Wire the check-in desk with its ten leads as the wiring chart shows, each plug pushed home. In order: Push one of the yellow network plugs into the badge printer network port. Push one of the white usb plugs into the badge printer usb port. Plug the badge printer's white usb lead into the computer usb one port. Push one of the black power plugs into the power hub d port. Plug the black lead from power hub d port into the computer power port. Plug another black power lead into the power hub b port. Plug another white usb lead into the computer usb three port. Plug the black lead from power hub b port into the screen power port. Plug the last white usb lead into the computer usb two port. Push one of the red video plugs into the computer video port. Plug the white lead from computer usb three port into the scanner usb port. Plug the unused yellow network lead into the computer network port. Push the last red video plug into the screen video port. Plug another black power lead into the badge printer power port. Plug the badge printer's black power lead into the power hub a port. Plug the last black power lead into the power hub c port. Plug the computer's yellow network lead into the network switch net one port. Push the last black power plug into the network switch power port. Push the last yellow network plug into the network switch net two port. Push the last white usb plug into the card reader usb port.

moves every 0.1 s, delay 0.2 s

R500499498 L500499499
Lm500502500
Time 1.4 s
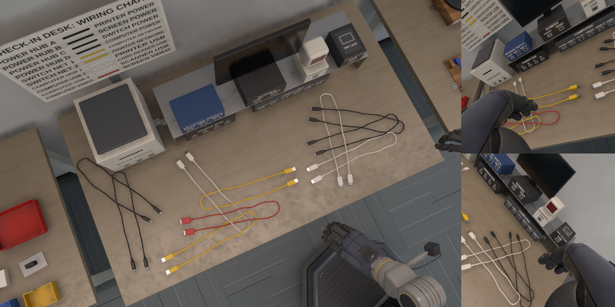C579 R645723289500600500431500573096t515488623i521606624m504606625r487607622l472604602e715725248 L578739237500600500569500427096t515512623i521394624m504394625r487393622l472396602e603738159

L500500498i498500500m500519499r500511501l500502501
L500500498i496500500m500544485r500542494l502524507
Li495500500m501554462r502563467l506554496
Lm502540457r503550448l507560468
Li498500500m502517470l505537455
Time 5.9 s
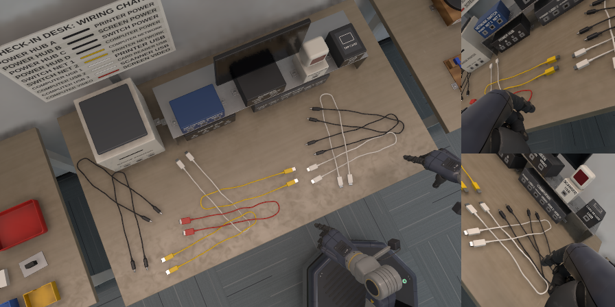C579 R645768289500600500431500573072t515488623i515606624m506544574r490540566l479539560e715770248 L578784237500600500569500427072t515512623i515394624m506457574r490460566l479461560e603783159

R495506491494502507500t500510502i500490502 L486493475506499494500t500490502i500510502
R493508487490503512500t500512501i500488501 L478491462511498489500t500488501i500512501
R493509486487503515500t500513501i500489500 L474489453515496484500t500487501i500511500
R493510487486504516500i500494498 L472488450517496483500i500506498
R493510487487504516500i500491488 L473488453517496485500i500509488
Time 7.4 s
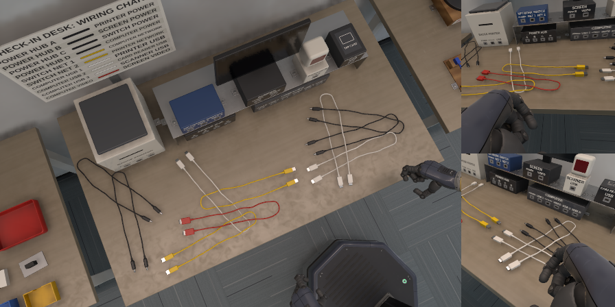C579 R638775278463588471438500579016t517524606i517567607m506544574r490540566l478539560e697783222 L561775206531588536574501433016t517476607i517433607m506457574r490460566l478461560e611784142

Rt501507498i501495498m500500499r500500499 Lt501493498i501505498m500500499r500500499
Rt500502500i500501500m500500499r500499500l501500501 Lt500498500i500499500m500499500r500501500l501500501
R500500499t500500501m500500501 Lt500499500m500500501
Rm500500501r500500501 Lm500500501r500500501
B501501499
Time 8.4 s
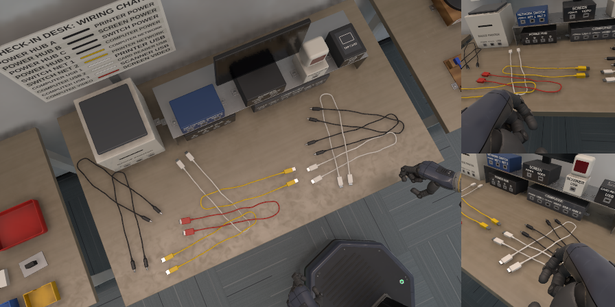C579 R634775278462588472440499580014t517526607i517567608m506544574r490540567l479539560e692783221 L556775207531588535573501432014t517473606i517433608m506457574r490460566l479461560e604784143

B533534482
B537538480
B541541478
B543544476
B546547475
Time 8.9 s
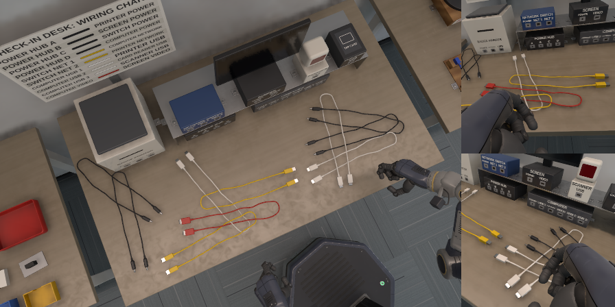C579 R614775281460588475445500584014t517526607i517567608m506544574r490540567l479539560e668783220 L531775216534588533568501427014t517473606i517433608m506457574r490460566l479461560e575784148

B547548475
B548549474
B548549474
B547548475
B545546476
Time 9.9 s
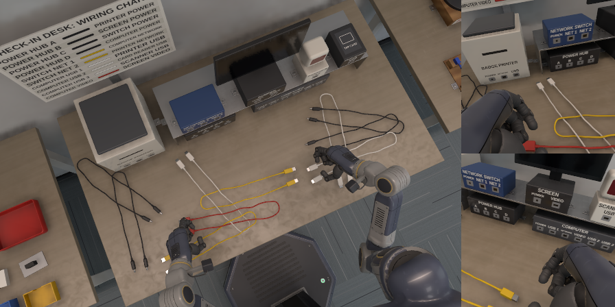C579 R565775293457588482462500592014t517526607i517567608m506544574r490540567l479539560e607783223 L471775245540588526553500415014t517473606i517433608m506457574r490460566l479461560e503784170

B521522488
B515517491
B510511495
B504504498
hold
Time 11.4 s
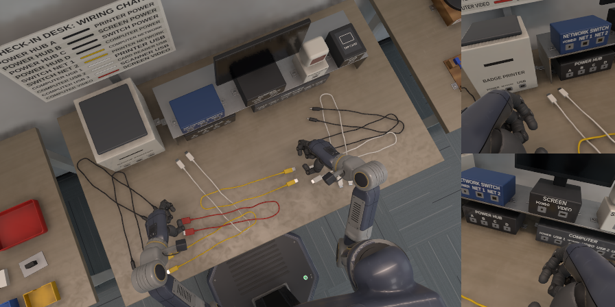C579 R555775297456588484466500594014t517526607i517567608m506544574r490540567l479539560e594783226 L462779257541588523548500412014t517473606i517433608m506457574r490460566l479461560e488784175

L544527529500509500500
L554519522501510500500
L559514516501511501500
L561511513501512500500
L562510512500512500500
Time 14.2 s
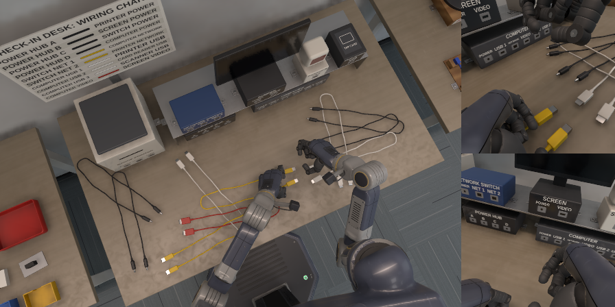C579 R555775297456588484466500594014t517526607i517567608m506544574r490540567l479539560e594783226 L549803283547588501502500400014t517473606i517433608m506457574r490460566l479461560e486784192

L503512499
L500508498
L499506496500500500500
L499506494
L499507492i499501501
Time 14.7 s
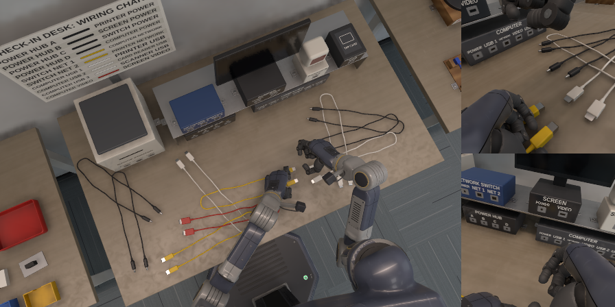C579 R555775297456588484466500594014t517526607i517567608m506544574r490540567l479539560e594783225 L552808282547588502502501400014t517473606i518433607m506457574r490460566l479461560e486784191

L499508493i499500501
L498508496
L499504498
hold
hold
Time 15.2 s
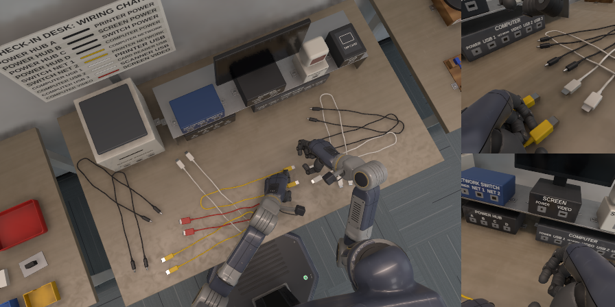C579 R555775297456588484466500594014t517526607i517567608m506544574r490540567l479539560e594783226 L552810280547588501502501400013t518473606i517434608m506457574r490460566l479461560e485784189

L499500498
L499498498t500496501i501504501
L500497499
Lt500496500i501505500
Lt500497500i500506500
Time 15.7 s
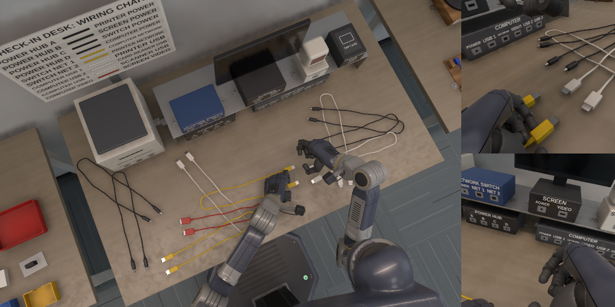C579 R555775297456588484466500594014t517526607i517567608m506544574r490540567l479539560e594783226 L552810280547588501502500400009t518470607i518436608m506457574r490460566l479461560e485784189

Li500506500
Lt500501500i500501499
Lt501492495i502509493m500500498r500500498l500500498
Lt502481489i504518487m500500497r500500497l500500497
Lt503474484i505523483m500500497r500500497
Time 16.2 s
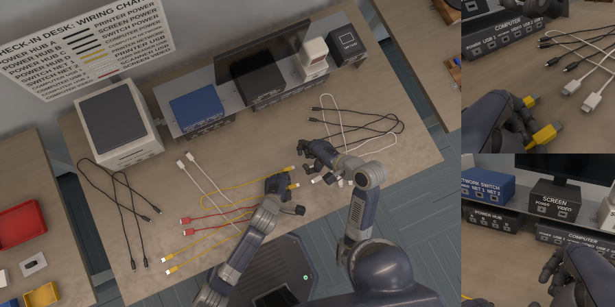C579 R555775297456588484466500594014t517526607i517567608m506544574r490540567l479539560e594783226 L552809280547588501502500400004t518468606i518441607m506457574r490460566l479461560e485784189

Lt503475484m500500497r500500497l501500497
Lt504473482i506525482m500500497r500500497
Lm500500497r500500497l501500498
Li506526481m500500497r500500497l500500498
Li506526480m500500497l500500498
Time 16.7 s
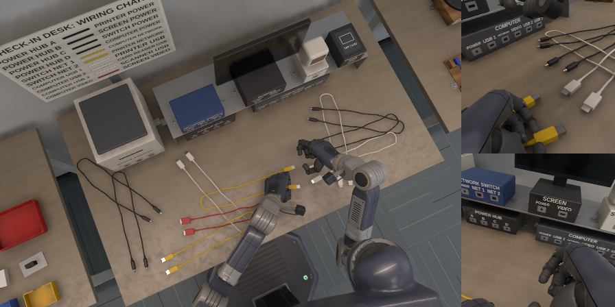C579 R555775297456588484466500594014t517526607i517567608m506544574r490540567l479539560e594783226 L552809280547588501502500400002t517466606i518441608m506456569r491460561l480461555e485784189

L499499499m500500497r500499497l500500498
L499493499
L497484499m500499497l500499498
L484475499500495500500
L469471498500489500500i506526479r499499499l500499499
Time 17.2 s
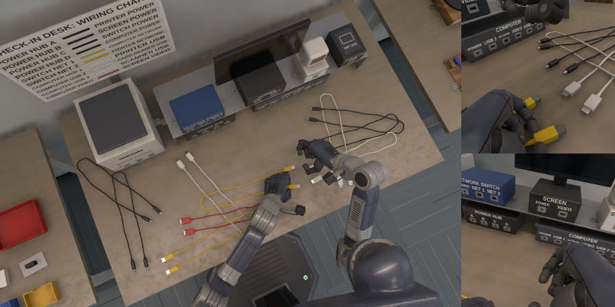C579 R555775297456588484466500594014t517526607i517567608m506544574r490540567l479539560e594783226 L551806280547588501502500400002t517466607i518441609m506456564r491460557l479460552e485784190

L456481497500483500500
L449493498500479500500
L446500498500477500500r500498499l500499499
L447501498500475500500
L448501498500473500500
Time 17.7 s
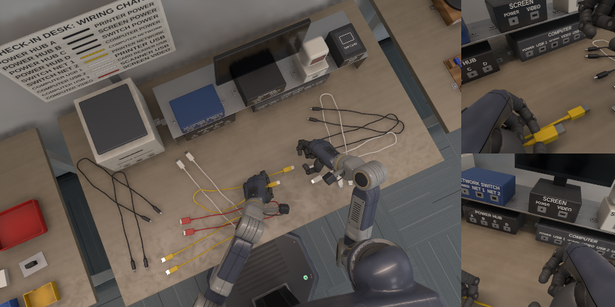C579 R555775297456588484466500594014t517526607i517567608m506544574r490540567l479539560e594783226 L527798280544588516534500406003t518466607i518441609m506455563r490458556l478459551e483785181

L449501498500472500500
L450501498500472500500
L451501498500472500500
L451501498500471501500
L452501498500470501500
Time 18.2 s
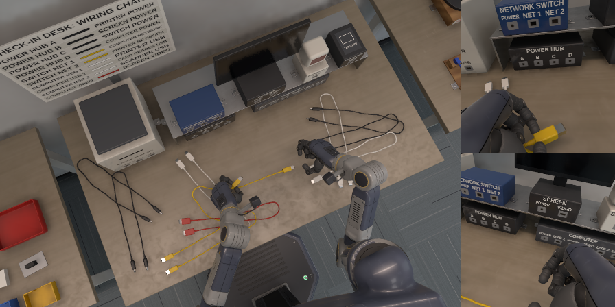C579 R555775297456588484466500594014t517526607i517567608m506544574r490540567l479539560e594783226 L498798280531588537577500437003t518466607i518441609m506455563r490457556l478459551e482784174

L452500499500471500500
L451500499500471500500
L451501499499472500500
L450501499499473500500
L449501499500473500500
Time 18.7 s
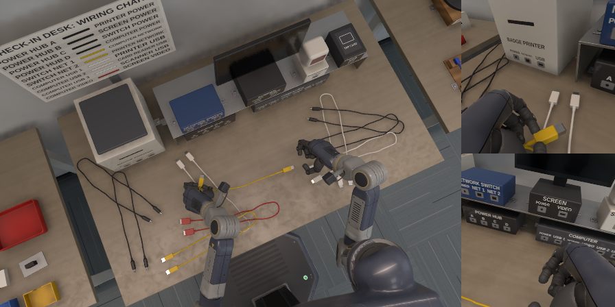C579 R555775297456588484466500594014t517526607i517567608m506544574r490540567l479539560e594783226 L470799280506588547599499488003t518466607i518441608m506455563r490457556l478459551e484785180

L448501499500475501500
L447501499500477501500
L448502502500479500500
L453508513500484500500
L460514523500489500500
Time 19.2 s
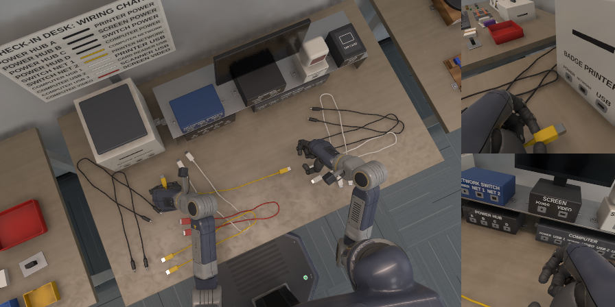C579 R555775297456588484466500594014t517526607i517567608m506544574r490540567l479539560e594783225 L440800280485588545594499534003t518466607i518441608m506455563r490457556l478459551e483783194

L475513522e499492527
L489508515500499501500
L498503507
L500500501
L500500499
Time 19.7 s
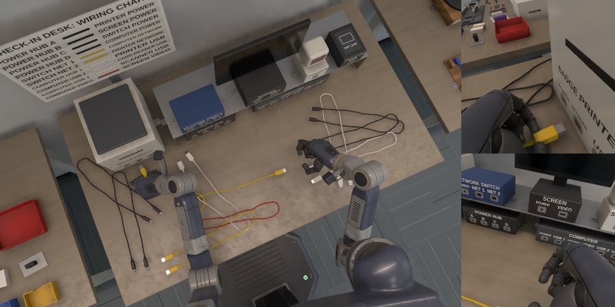C579 R555775297456588484466500594014t517526607i517567608m506544574r490540567l479539560e594783225 L427806290480588542590500543003t518466607i518441608m506455563r490457556l478459551e482780206

hold
hold
hold
L501500499
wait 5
L499498502500502501500
L497497504499505502500
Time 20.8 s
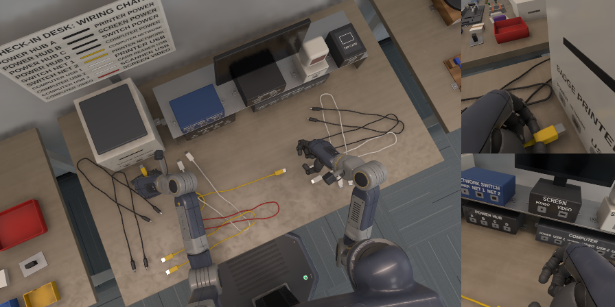C579 R555775297456588484466500594014t517526607i517567608m506544574r490540567l479539560e594783225 L428806290480588543590500543003t518466607i518441608m506455563r490457556l478459551e482780206

L496498505499505503500
L496499505499503502500
L497499505
L498499505
L497499506
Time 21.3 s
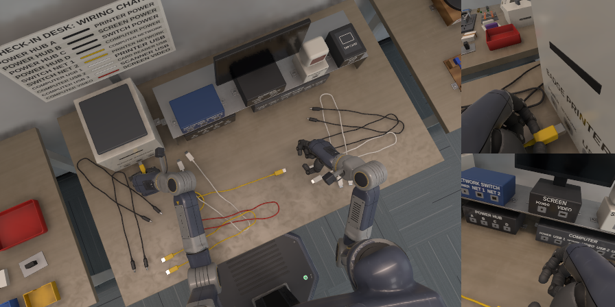C579 R555775297456588484466500594014t517526607i517567608m506544574r490540567l479539560e594783225 L426805293480588542593504537003t518466607i518441608m506455563r490457556l478459551e482780207

L497498506
L498499504
hold
L499499502
hold
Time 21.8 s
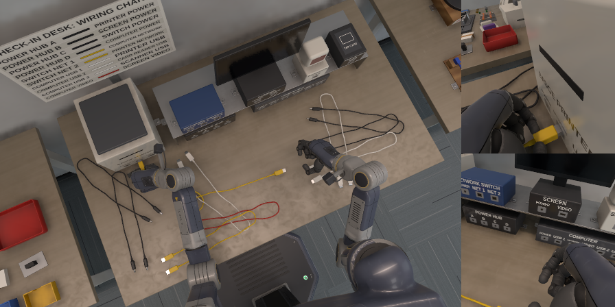C579 R555775297456588484466500594014t517526607i517567608m506544574r490540567l479539560e594783225 L425805295480588542593504537003t518466607i518441608m506455563r490457556l478459551e481779209

hold
L499498502
L498498504
L498498505
L498498506
L498498506
hold
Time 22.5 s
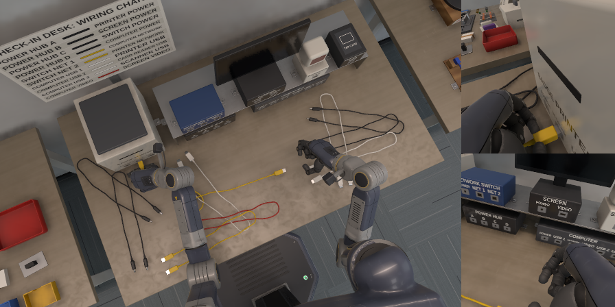C579 R555775297456588484466500594014t517526607i517567608m506544574r490540567l479539560e594783225 L425805295479589542593504538003t517466607i518441608m506455563r490457556l478459551e481778210

hold
L499498506
L499498507
L499498508
L499498507
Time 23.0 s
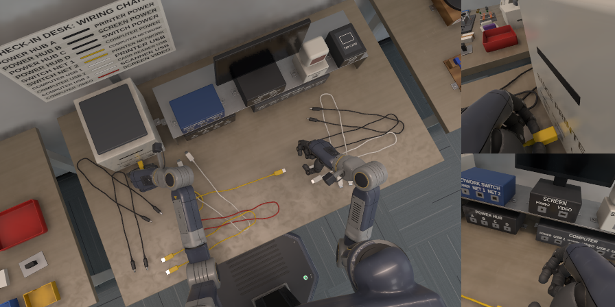C579 R555775297456588484466500594014t517526607i517567608m506544574r490540567l479539560e594783225 L424805296479589542592504538003t516466606i518440609m506455563r490457556l478459551e481778211

hold
hold
L500499501
L501500498t504480487i505521486
L501500497t501492496i501508496
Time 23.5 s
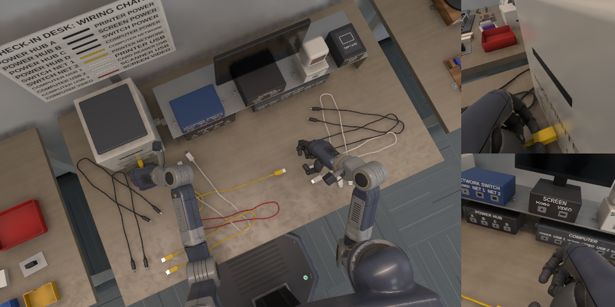C579 R555775297456588484466500594014t517526607i517567608m506544574r490540567l479539560e594783226 L424805296479588542593504538003t517466607i518441609m506455563r490457556l478459551e481778211

Lt500501500i500499500
Lt500502500i500498500
Lt500504500i500496500
hold
Li499497500m500500501
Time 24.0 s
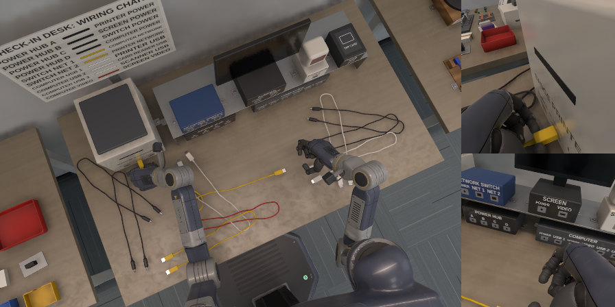C579 R555775297456588484466500594014t517526607i517567608m506544574r490540567l479539560e594783225 L424805296480588542593504537007t517468607i518438609m506455563r490457556l478459551e481778210

Lm500501505r500501502l500501503
L500498499i500500499m500502507r500502506l501503504
L501493496m500501507r500501504l501502506
L504487490t500504500i500496499m500500506r500503504l500501503
L515482474500499500500r500502504l500500502
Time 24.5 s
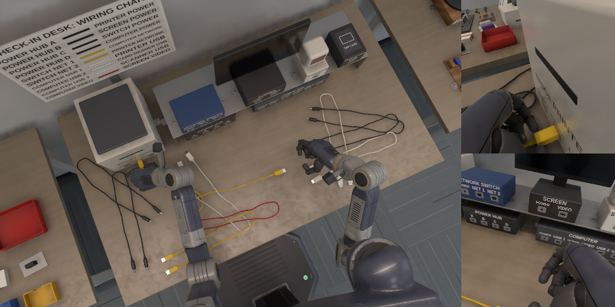C579 R555775297456588484466500594014t517526607i517567608m506544574r490540567l479539560e594783225 L424804295480588542593504537009t517470607i518436608m506457570r490459560l479461555e481779210

L528479462500496500500l500500502
L543485476501490499500m500500501
L555495499501485498500r500499501l501500502
L560503515500484498500r500499501
L557509520500485498500r500499501l500500501
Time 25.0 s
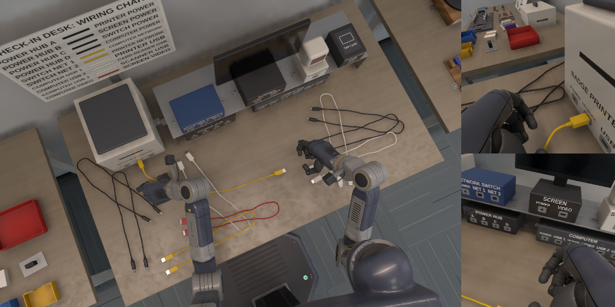C579 R555775297456588484466500594014t517526607i517567608m506544574r490540567l479539560e594783225 L443797285475588540587502550015t517474607i517432608m506457574r490461564l479461558e486780205

L544509516501489499500r500500501l500500501
L528508510501495499500
L513505504
L503501500500500499500
hold
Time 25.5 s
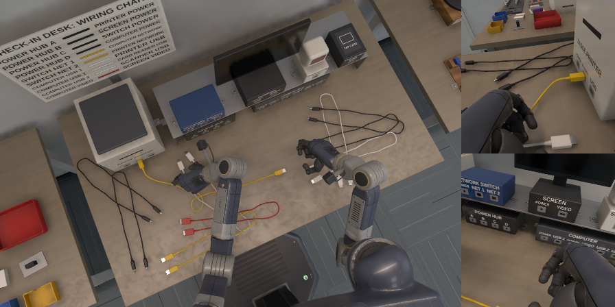C579 R556775297456588484466500594014t517526607i517567608m506544574r490540567l479539560e594783225 L463801292470588537578500563015t517474607i517432608m506457574r490460566l479461560e492775216

hold
L496502503500505500500t500499500
L491504505500510500500t500496499i500504499r500500499l500500499
L489506505500513500500t500498500i500502500r499500500l500499500
L489507506500514500500t501495498i501504498m500500499r500499499l500500499
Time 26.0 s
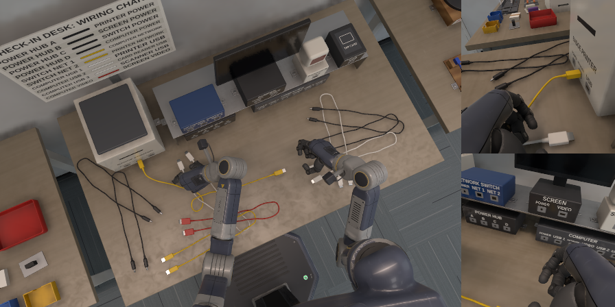C579 R556775297456588484466500594014t517526607i517567608m506544574r490540567l479539560e594783225 L461802294473588538582500557013t517473606i517433607m506457574r490460566l479461559e491776214

L491511505500512500500t500501500i500500501m500499500r500500501l500500501
L493514503501508500500t500498499i500504499m500500499r500500499l500500499
L497512501501504500500t500502501i499499501m500500501r500500501l500500501
L499507499
L498503498
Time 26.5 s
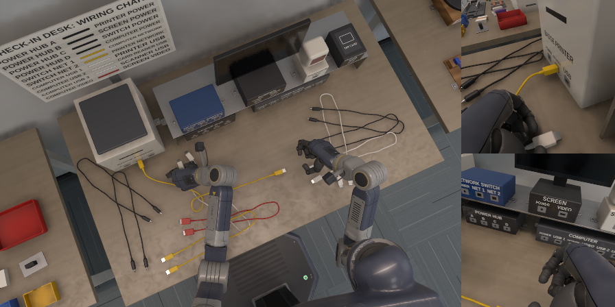C579 R555775297456588484466500594014t517526607i517567608m506544574r490540567l479539560e594783225 L457808297481588543591500541009t517470605i518436607m506457573r490460565l478461559e488779209

L496501497
L495501497500500500500
L496501498
L498500498
hold
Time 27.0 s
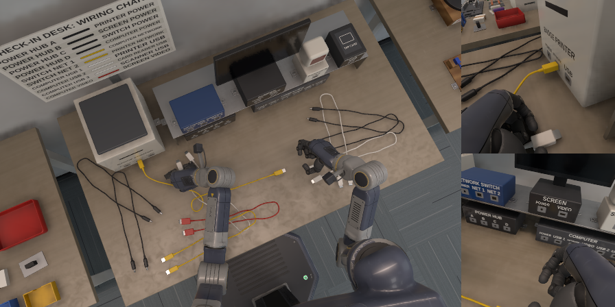C579 R555775297456588484466500594014t517526607i517567608m506544574r490540567l479539560e594783225 L456810296481588543591500541011t517472606i517434608m506457574r490460566l478461560e488779208

hold
Lt500496500i500504500
Lt500495500
Li501505500
Li501505500
Lt500502500i500501500
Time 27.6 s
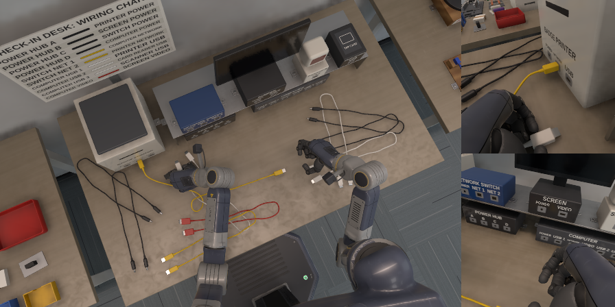C579 R555775297456588484466500594014t517526607i517567608m506544574r490540567l479539560e594783225 L456810296481588543591500541006t517469606i518437608m506457574r490460566l478461560e488779208

Lt501491495i502510494m500500498r500500498l501500498
Lt502479488i504520487m500500497r500500497
Lt504473483i506525482m500500497r500500497l501500497
Lt503476486i505522485m500500497r500500497
Lt502480489i504520488m500500497r500500497l501499497
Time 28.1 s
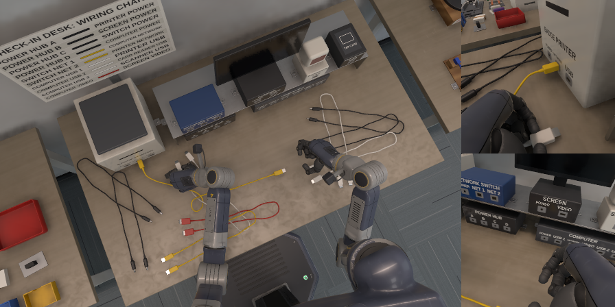C579 R555775297456588484466500594014t517526607i517567608m506544574r490540567l479539560e594783225 L456810296481588543591500541004t518467606i519440608m506457572r490460564l479461558e488779208

Lt501484491i503516490m500500497r500500497
Lt501486493i503514492m500500497r500500497l500500498
Lm500500497r500500497l500500498
hold
L499499499m500500497r500499498l500499498
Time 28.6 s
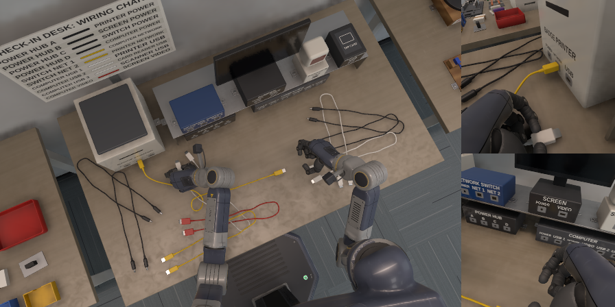C579 R555775297456588484466500594014t517526607i517567608m506544574r490540567l479539560e594783225 L456810296481588543591500541004t518467607i521440609m507457567r490460560l479460554e488779208

L499493499
L497485498
L486478491500499500500m500499499r499499499l500499499
L472477485500498500500
L462492490500498500500
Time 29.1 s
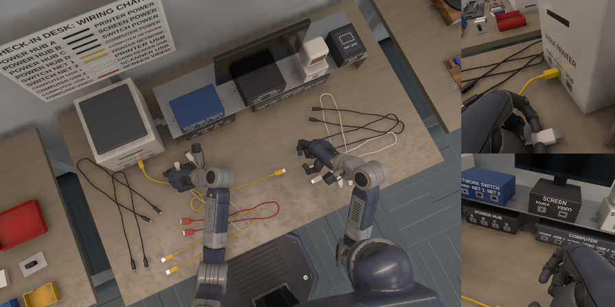C579 R556775297456588484466500594014t517526607i517567608m506544574r490540567l479539560e594783225 L453804294481588543591500541004t518467607i521440609m507456564r490459557l479459552e487779208

L460508499m500499499r500499499
L472512506
L487508510t502484491i501517490r500498499
L496503506t502481489i501519488
L499500501t502485491i502516490l500499499
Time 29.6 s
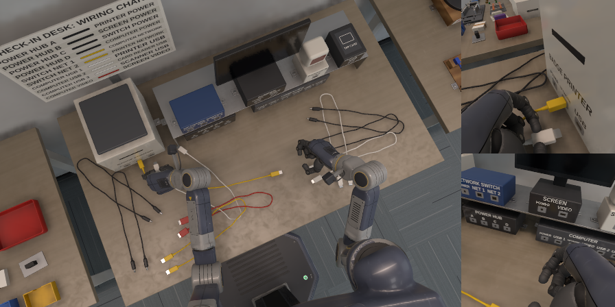C579 R555775297456588484466500594014t517526607i517567608m506544574r490540567l479539560e594783225 L437805295480589542590500543004t518467607i520440609m507455562r490457556l478458551e484779209

Lt501486492i503515491
hold
L500499500
L499499503498500500500
L497498507496501501500
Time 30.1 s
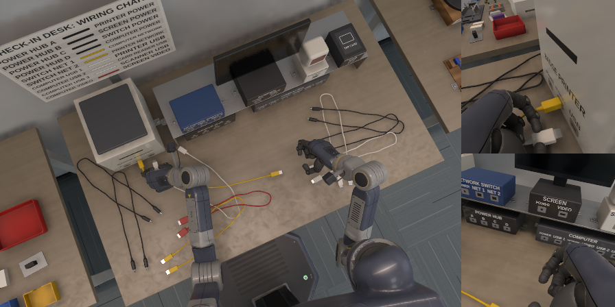C579 R555775297456588484466500594014t517526607i517567608m506544574r490540567l479539560e594783225 L437806295480588542590500543004t517467607i523440609m507455562r490456556l478457550e484779210

L497498508496501501500
L497499507498501500500
L497499505
L498499503
L499499503
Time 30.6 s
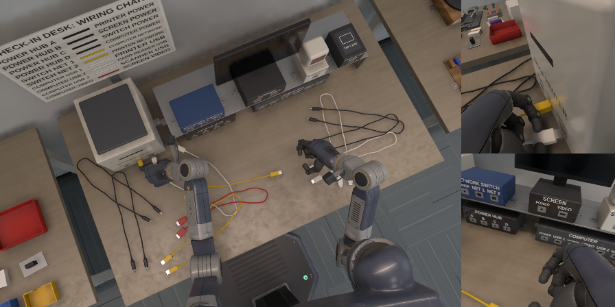C579 R555775297456588484466500594014t517526607i517567608m506544574r490540567l479539560e594783225 L435805299480590538591503542004t517467607i523440609m507455562r490456556l478457550e483776215

L498499503
Lt503484491i498517489
Lt504481489i499519487
Lt505479487i500521485
Lt506476485i503524482
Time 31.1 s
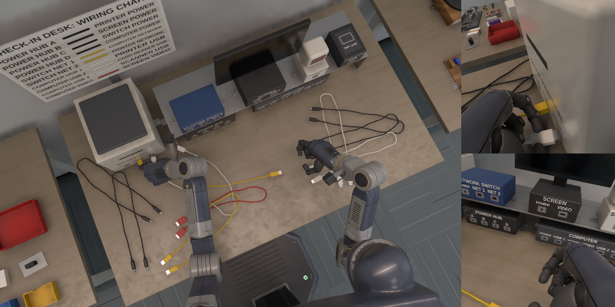C579 R555775297456588484466500594014t517526607i517567608m506544574r490540567l479539560e594783225 L435805300480590538591503542004t515467606i521440609m507455562r490456556l478457550e483776216

Lt507474482i505526479
Lt507473481i506527478
hold
L500500499
L500499497
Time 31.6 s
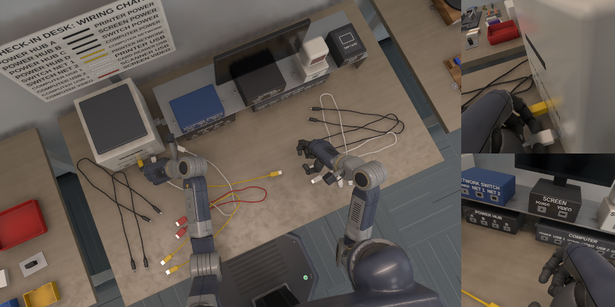C579 R556775297456588484466500594014t517526607i517567608m506544574r490540567l479539560e594783225 L435805300480590538591503542004t516466606i518440609m507455562r490456556l478457550e483776216

L501499495
L503500493t504475484i506525481
Lt502479487i505521485m500499499r500499499l500500499
L501499497t501483490i504518488m500499498r500499498
Lt501487493i503515491m500500499r500500499
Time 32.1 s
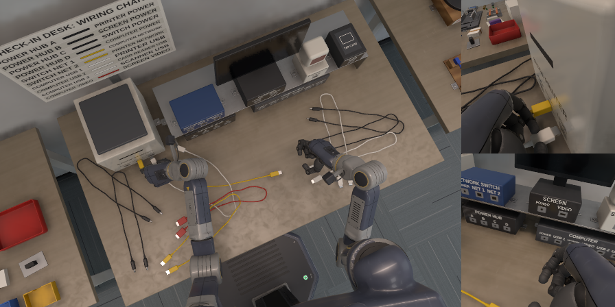C579 R555775297456588484466500594014t517526607i517567608m506544574r490540567l479539560e594783225 L436805298480590538591503542005t519467607i518440609m507455562r490456555l478457550e483777214

hold
hold
Lt501486493i500514491m500500501r500500501l501500501
hold
hold
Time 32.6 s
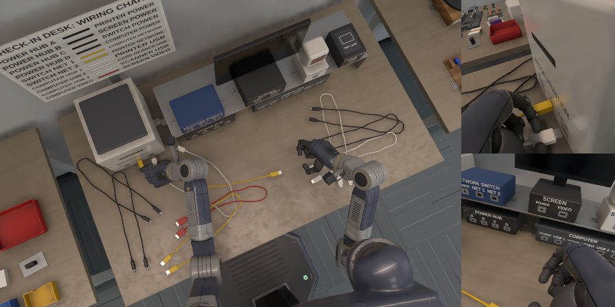C579 R555775297456588484466500594014t517526607i517567608m506544574r490540567l479539560e594783225 L436805298480590538591503542005t518467607i521441609m507454561r490456555l478457550e483777214

hold
L500500501499496499500
L500501502499493499500
L499500503
L498500502500498500500
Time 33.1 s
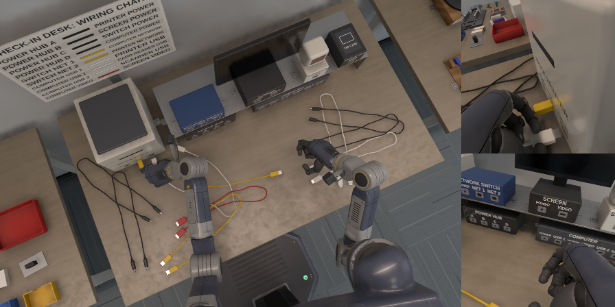C579 R555775297456588484466500594014t517526607i517567608m506544574r490540567l479539560e594783225 L436805299479591536588502547005t517467607i520440609m507454562r490456555l478457550e483775217

L498499502
L498499502
Lt502485492i501516490m500501501
Lt503482490i502518488l500501501
Lt503479488i502520485
